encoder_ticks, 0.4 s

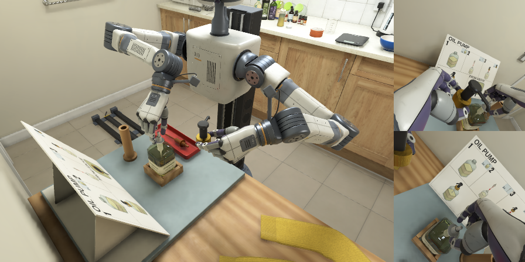R joints 109 1 -92 90 -108 77 -104, 517 157 186, 1 1 -100, 95 30 1, 21, tips 15 22 124, 15 72 126, 7 45 71, -10 41 64, -21 40 57. L joints -8 69 31 115 111 -53 46, 484 326 249, 15 -91 -39, -99 -16 0, 21, tips 14 -22 124, 15 -70 125, 6 -45 62, -10 -43 56, -22 -42 51. Torso joints 577. Base. Camera 866 673 678, -56 -56 -61, -70 71 -1
3284,2056,997,3071,824,2921,864,21,15,22,124,15,72,126,7,45,71,-10,41,64,-21,40,57,1961,2832,2396,3356,3309,1447,2575,21,14,-22,124,15,-70,125,6,-45,62,-10,-43,56,-22,-42,51,577,0,0,2048

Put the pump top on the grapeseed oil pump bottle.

3301,2091,1035,3086,843,2920,890,59,15,-4,124,15,98,126,7,43,74,-10,41,66,-21,40,59,1961,2834,2394,3356,3308,1448,2575,6,15,-38,121,17,-54,121,6,-44,63,-11,-43,55,-21,-41,51,577,0,0,2048
